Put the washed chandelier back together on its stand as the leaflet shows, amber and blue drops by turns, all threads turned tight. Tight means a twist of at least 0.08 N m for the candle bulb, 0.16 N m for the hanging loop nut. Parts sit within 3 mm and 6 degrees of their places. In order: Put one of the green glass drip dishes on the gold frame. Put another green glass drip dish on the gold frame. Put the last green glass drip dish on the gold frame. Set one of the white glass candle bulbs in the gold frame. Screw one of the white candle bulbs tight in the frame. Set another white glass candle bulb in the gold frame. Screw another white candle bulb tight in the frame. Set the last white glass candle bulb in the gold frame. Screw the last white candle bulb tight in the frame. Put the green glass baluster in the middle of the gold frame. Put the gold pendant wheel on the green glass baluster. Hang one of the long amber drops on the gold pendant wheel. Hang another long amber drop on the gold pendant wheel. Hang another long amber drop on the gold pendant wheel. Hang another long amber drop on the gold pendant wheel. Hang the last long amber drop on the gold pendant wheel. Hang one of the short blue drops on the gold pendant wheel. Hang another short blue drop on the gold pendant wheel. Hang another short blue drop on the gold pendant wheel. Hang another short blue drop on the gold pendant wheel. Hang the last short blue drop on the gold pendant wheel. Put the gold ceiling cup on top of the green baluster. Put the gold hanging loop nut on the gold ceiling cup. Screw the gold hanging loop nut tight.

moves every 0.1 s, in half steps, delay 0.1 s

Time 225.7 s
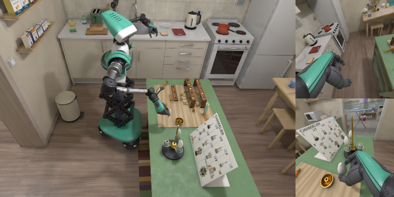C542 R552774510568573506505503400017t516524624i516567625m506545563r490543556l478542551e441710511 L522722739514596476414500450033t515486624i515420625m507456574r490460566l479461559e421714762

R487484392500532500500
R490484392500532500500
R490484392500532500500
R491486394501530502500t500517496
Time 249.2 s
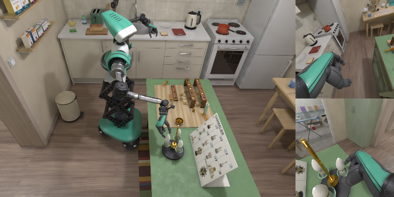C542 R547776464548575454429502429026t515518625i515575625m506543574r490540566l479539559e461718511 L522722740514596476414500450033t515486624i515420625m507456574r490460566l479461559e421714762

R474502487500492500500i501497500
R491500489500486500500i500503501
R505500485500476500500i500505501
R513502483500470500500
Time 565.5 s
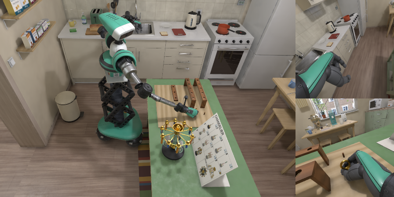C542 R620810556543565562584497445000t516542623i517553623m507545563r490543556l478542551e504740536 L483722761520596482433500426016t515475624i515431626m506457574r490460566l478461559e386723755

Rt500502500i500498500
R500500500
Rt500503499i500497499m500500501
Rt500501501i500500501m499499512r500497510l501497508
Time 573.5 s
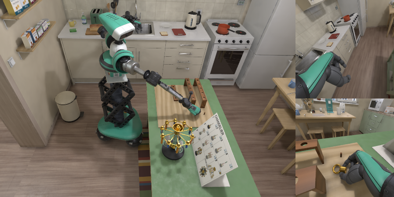C542 R622807554528586543583501444008t515530624i516562625m506544566r490540558l479540553e520717546 L483722761520596482433500426016t515475624i515431626m506457574r490460566l478461559e386723755

hold
Rt502512497m500501498r500501499l500501499
hold
hold
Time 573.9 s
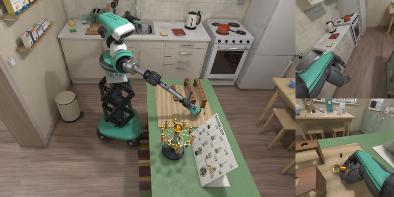C542 R622807554528586543583501444008t515530624i515563625m506545563r490541556l478541551e519716545 L483722761520596482433500426016t515475624i515431626m506457574r490460566l478461559e386723755

R488492501r499502499e478506474
R474486501e462508453
R457482497e446508440
R444484499502500499500e434510438
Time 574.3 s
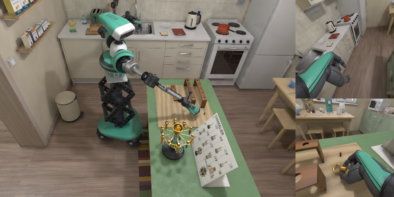C542 R617805554528586543583501444008t515530624i515563625m506545563r490543556l478542551e513717538 L483722761520596482433500426016t515475624i515431626m506457574r490460566l478461559e386723755

R428488497503500498500e423512436
R416494496
R407500497503498498500
R405502499505498497500
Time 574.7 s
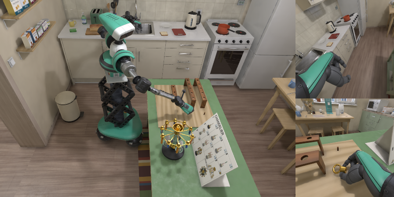C542 R601804553529585544583501444008t515530624i515563625m506545563r490543556l478542551e496719526 L483722761520596482433500426016t515475624i515431626m506457574r490460566l478461559e386723755

R413504500
R428506500
R448516501503498501500
R464528500
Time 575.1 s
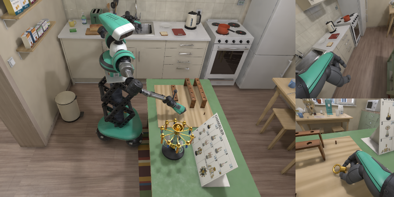C542 R587804552530584546583500444008t515530624i515563625m506545563r490543556l478542551e486718521 L483722761520596482433500426016t515475624i515431626m506457574r490460566l478461559e386723755

R477530501
R483522499501500502500
R488510501
hold
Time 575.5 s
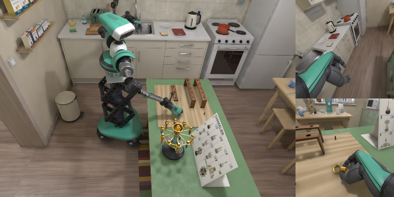C542 R583809552530583547583502444008t515530624i515563625m506545563r490543556l478542551e484719520 L483722761520596482433500426016t515475624i515431626m506457574r490460566l478461559e386723755

hold
hold
Rt501509498i501491498
Rt500503499i500497499
R500500500t500499500i500501500
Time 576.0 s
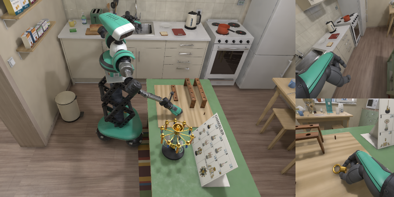C542 R582809552529583547583502444009t515530624i515563625m506545563r490543556l478542551e484719520 L483722761520596482433500426016t515475624i515431626m506457574r490460566l478461559e386723755

Rt500499500i500501500
Rt500498500i500502500
Rt500498500i500502500
Rt500494500i500506500m500500502r500499501l500499501
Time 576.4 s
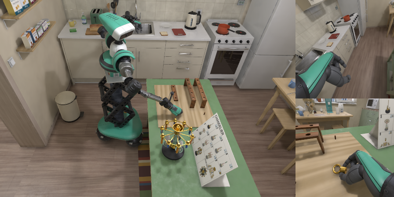C542 R582810552529583547583502444012t514528624i515565625m506545563r490543556l478542551e484719520 L483722761520596482433500426016t515475624i515431626m506457574r490460566l478461559e386723755

Rt501491500i500510500m500500504r500499502
Ri500508500m500500506r500498506l501498505
Rm500500506r500499504l501499504
Rt500498500m500500506r500497505l501498504
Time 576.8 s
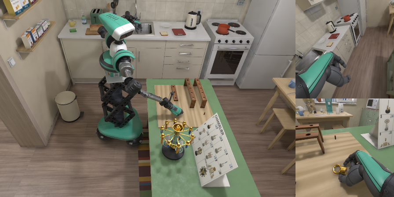C542 R582810552529583547583502444025t515520624i515574625m506545568r490541559l478540554e484719520 L483722761520596482433500426016t515475624i515431626m506457574r490460566l478461559e386723755

Rm500499505r500498503l500500504
Rr500499503l500500504
R502498499497500502500
R503498501491500504500m500500501r500500502
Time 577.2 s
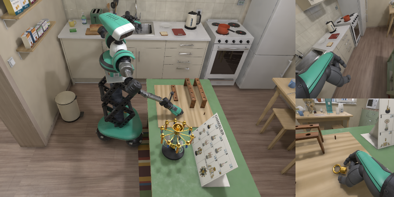C542 R582810552529584547583502444026t515518624i515575625m506544574r490539564l478539559e484719520 L483722761520596482433500426016t515475624i515431626m506457574r490460566l478461559e386723755

R502496503486500507500r500501502
R502494503482500512500
R502494503477500516500
R502496506472500519500
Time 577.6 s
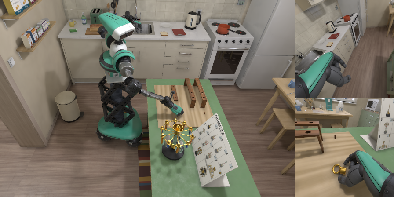C542 R583809552524590537583501444026t515518624i515575625m506544574r490540566l478539560e486718521 L483722761520596482433500426016t515475624i515431626m506457574r490460566l478461559e386723755

R503498508468498521500
R504498507468498521500
R504500507468498521500
R504500507468500521500
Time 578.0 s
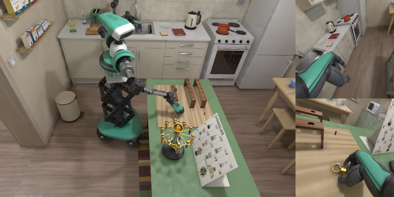C542 R583809553511598517583501445026t515518624i515575625m506544574r490540566l478539560e492719524 L483722761520596482433500426016t515475624i515431626m506457574r490460566l478461559e386723755

R504500507468500521500
R504500507468500521500
R503500508467500522500
R504500507466498521500
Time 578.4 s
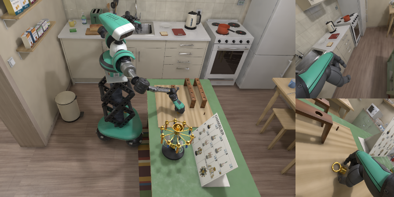C542 R583809553498600498583501444026t515518624i515575625m506544574r490540566l478539560e499719527 L483722761520596482433500426016t515475624i515431626m506457574r490460566l478461559e386723755

R504500507468498521500e554498541
R504502507468500521500
R504500507467500519500
R502504506467498519500
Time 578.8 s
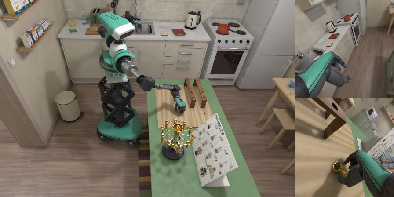C542 R583809554481595473583501445026t515518624i515575625m506544574r490540566l478539560e512720538 L483722761520596482433500426016t515475624i515431626m506457574r490460566l478461559e385723755

R502504506468498521500
R502504506468500521500
R503504505468500521500
R503504505470500520500
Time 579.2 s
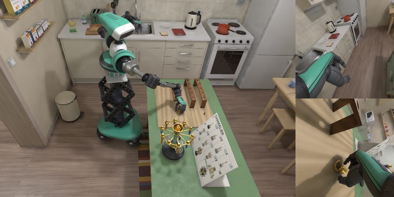C542 R583810554469583453584501445026t515518624i515575625m506544574r490540566l478539560e521722548 L483722761520596482433500426016t515475624i515431626m506457574r490460566l478461559e385723755

R501504504475498517500
R501502504479498512500
R501500502484500508500
R501500502488500508500
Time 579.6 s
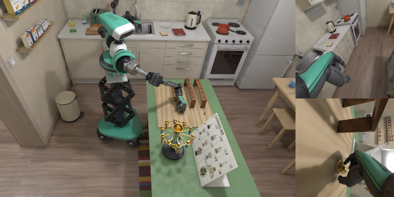C542 R583810555461570440584500446026t515518624i515575625m506544574r490540566l478539560e525725556 L483722761520596482433500426016t515475624i515431626m506457574r490460566l478461559e385723755

hold
hold
hold
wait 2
R501502502
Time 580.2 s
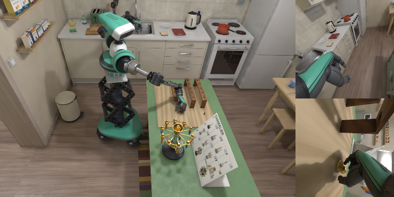C542 R583810555459567438584501446026t515518624i515575625m506544574r490540566l478539560e526726557 L483722761520596482433500426016t515475624i515431626m506457574r490460566l478461559e385723755

R501506504
hold
hold
hold
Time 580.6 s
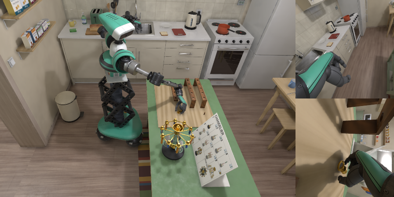C542 R583811555459567438584501446026t515518624i515575625m506544574r490540566l478539560e526726558 L483722761520596482433500426016t515475624i515431626m506457574r490460566l478461559e385723755

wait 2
Rt500505500i500495500
hold
Rt500505500i500495500
Rt500504500i500495500
Rt500504500i500495500
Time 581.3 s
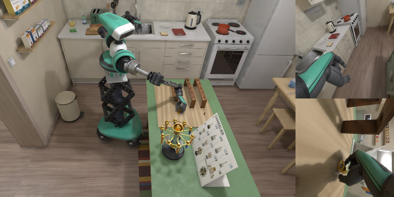C542 R583811555459567438584501446018t515524624i515569626m506544574r490540566l478539560e526726558 L483722761520596482433500426016t515475624i515431626m506457574r490460566l478461559e385723755

Rt500504500i500495500
Rt500504500i500494500
Rt500504500i500494500
Rt500504500i500494500
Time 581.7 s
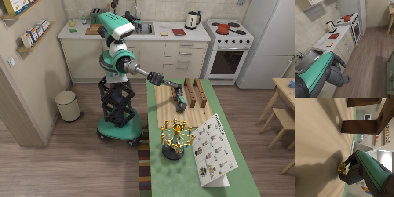C542 R583811555459567438584501446011t515528624i515564626m506544574r490540566l478539560e526726558 L483722761520596482433500426016t515475624i515431626m506457574r490460566l478461559e385723755

Rt500501500i500498499
Rt500506499i501493498m500500499r500500499l501500499
Rt501511497i502488496m500500497r500500497l501500497
Rt501515495i502485495
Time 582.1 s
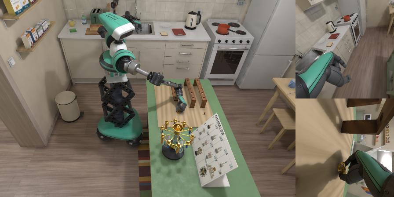C542 R583811555459567438584501446009t515528625i515561625m506544573r490540565l479539559e526726558 L483722761520596482433500426016t515475624i515431626m506457574r490460566l478461559e385723755

Ri502486495m500500497r500500497
Rt501515495i502485495m500500497r500500497l501500498
Rt501515496m500500497l501500498
Rm500500497r500500497l500500498
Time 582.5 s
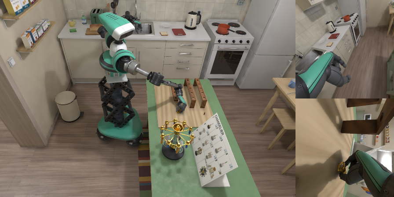C542 R583811555459567438584501446008t515529624i515561625m506544569r490540561l479539556e526726558 L483722761520596482433500426016t515475624i515431626m506457574r490460566l478461559e385723755

Rm500500497r500500497l500500498
hold
Rm500500497r500501498l500501498
R500494500
